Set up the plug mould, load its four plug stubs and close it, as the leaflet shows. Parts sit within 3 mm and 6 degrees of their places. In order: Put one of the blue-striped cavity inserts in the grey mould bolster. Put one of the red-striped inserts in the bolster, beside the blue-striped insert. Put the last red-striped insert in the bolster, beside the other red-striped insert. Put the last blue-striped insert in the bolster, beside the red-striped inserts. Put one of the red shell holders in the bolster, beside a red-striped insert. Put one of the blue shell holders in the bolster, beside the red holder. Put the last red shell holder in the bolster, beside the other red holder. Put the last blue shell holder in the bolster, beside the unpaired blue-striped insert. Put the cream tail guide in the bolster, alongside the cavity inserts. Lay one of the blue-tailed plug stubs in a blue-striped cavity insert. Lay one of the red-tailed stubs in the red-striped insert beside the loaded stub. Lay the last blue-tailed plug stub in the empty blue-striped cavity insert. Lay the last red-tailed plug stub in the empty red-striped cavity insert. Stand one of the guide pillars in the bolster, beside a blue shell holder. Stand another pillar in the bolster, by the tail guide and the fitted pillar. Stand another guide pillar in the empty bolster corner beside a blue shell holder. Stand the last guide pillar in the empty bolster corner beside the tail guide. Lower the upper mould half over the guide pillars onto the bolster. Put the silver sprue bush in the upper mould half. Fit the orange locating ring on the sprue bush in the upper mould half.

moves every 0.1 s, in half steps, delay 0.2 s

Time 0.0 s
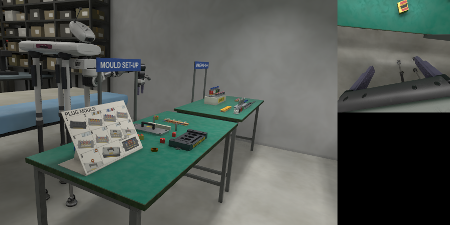C513 R440581785500600500482500402110e373537843

hold
R500496500
R500482500e500482500
R500464500e500464500
R500450500e500452500
R500446500e501450498
R500448500e501452498
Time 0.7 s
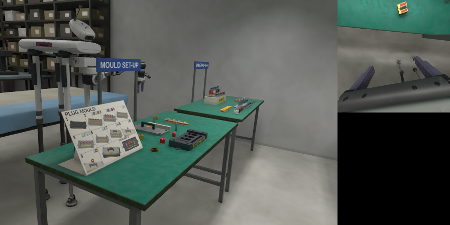C513 R440576785500600500482500402110e373533842

R500456500e500456500
R500458500e500458500
R500462500e500460500
R500472500e500466500
R500488500e499480502
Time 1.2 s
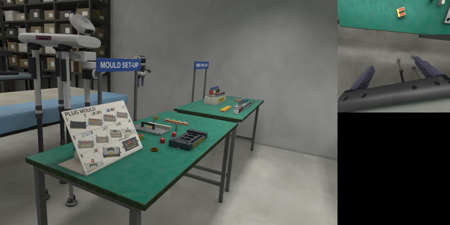C513 R440564785500600500482500402110e373521842

hold
R500500500
hold
hold
R492490509499498497500
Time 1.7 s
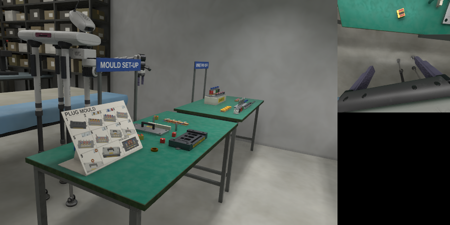C513 R440561785500600500482500402110e373517843

R480480521
R468468534499496495500
R462460540498494492500
R460458543499494490500
R463462541498494492500
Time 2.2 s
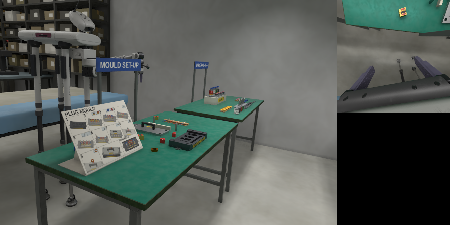C513 R435556790503600500484500401110e367516845

R471472532499496495500
R480480521499498497500
R489490510
hold
hold
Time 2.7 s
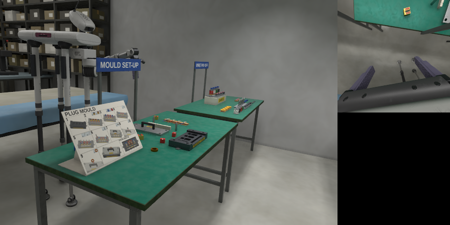C513 R428549797509600499488500401110e352516848

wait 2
B500499501
B499497501
B498495502
B497493502
B497491503
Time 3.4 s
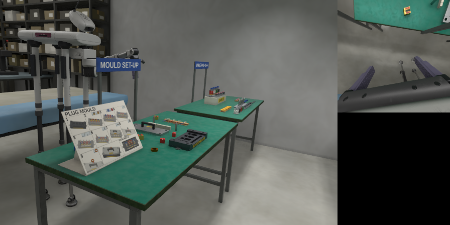C513 R427549797509600499488500401110e351516848

B497490503
B497488504
B496486505
B495485506
B494483506
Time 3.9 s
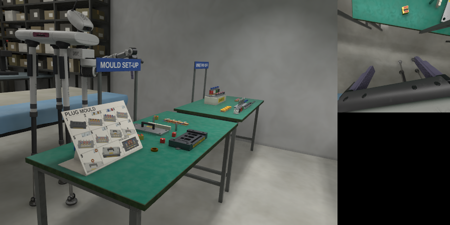C513 R424549794509600499489500401110e348516844

B494482506
B494480507
B493478508
B493476508
B492475509
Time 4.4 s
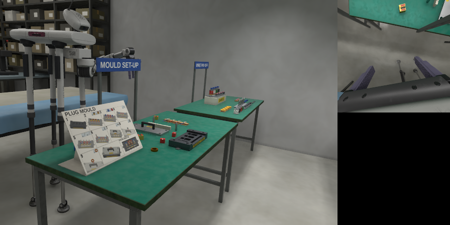C513 R419549789509600499491500400110e342516838

B492474509
B491473510
B491471510
B490469511
B490468511
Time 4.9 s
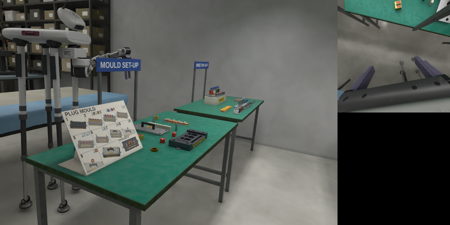C513 R412549781509600500495500400110e334516827

B490467512
B489466512
B489464513
B488463513
B488462514
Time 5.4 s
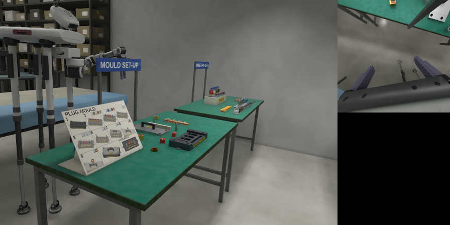C513 R403549771509600500499500400110e323516814

B488461514
B488460514
B487459514
B487458515
B487457515
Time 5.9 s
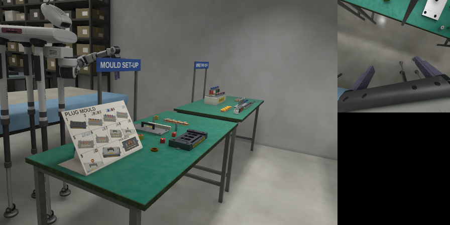C513 R393549758509600500504500400110e312516797

B486456516
B486455516
B486454516
B486454516
B485454516
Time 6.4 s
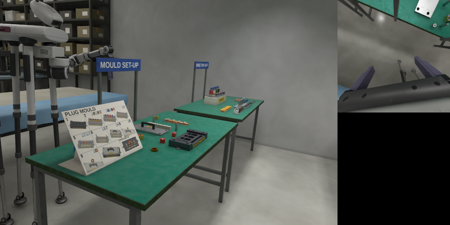C513 R383549743509600501510500400110e299516778

B485453517
B485452517
B486451517
B485451517
B485451517
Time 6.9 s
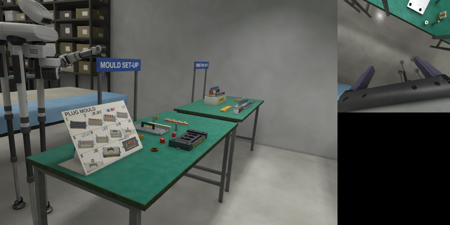C513 R373549727509600501516500401110e287516757

B485451518
B485451518
B485451518
B485451517
B485450517
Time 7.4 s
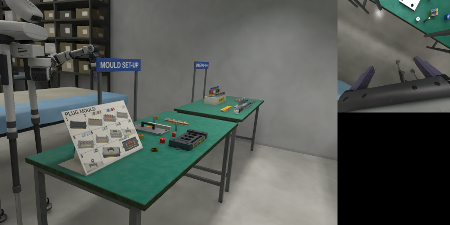C513 R364549709509600502522500402110e276516733

B484450517
B484451517
B485451517
B485451518
R502500501 B485451518
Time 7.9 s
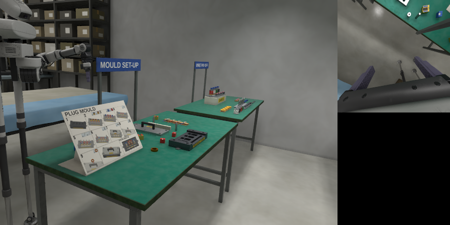C513 R355548690509600503528500404110e267516709

B485452517
B486452517
B486453517
B485453516
B485454516
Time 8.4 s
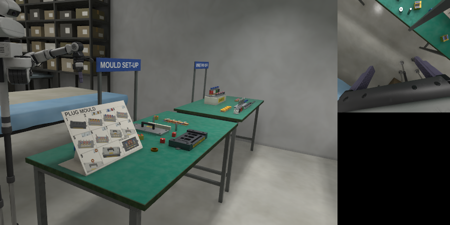C513 R348548672509600503534500406110e259516685

B486454516
B486455516
B486456516
B487457515
B487458515
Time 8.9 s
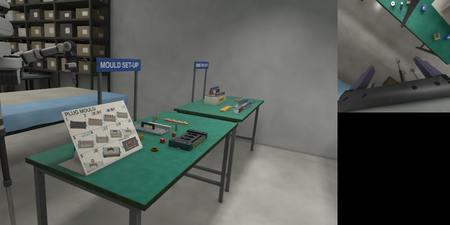C513 R343549653508600504539500408110e253516661

B487458515
B487459515
B488460514
B488462513
B489463513
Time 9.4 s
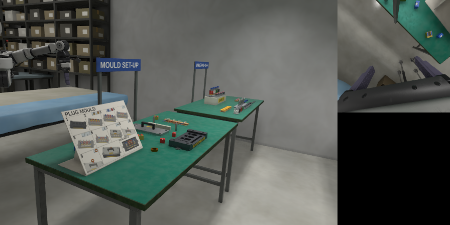C513 R339548637508600504544500410110e248516639

B489464513
B489465512
B489467512
B490468511
B490469511
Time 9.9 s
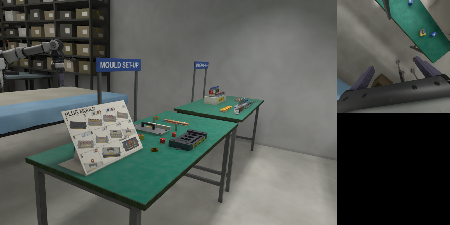C513 R336548622508600504548500412110e245516620

B491470510
B491472510
B492473510
B492475509
B492476508
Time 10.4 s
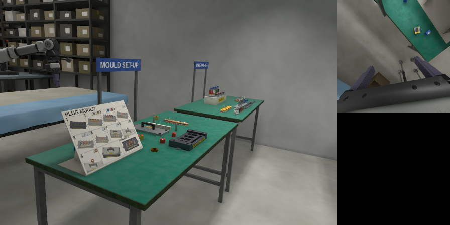C513 R334548610508600505552500414110e244516604

B493478508
B494479508
B494481507
B494483506
B495485505
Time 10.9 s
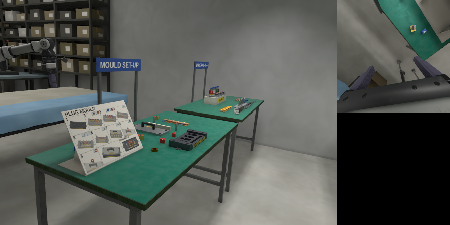C513 R333548601508600505554500416110e243516592

B496486505
B496488504
B496489504
B497491503
B498493503
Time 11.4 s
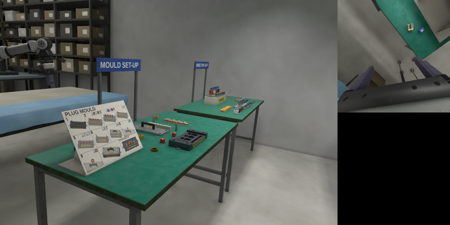C513 R333549595507600505556500417110e242516584

B498495502
B499496501
hold
hold
B500497501
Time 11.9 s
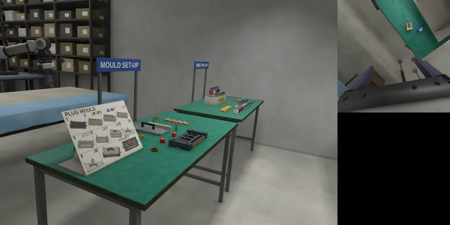C513 R332548592508600505556500417110e242516580

B501494502
B503491503
B504489504
B505486505
B506483505
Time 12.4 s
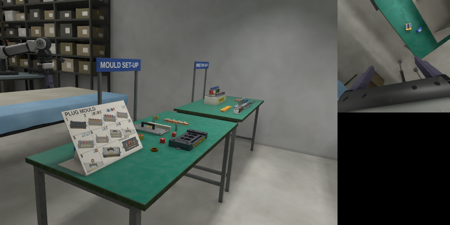C513 R334548591507600505557500418110e243516579

B507480506
B508477507
B509474508
B510472509
B511470510
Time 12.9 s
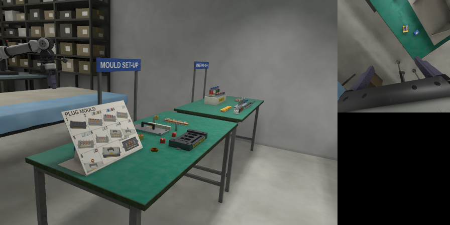C513 R339548586507600505559500419110e249516573

B512468510
B512466511
B513464511
B513461512
B514460513
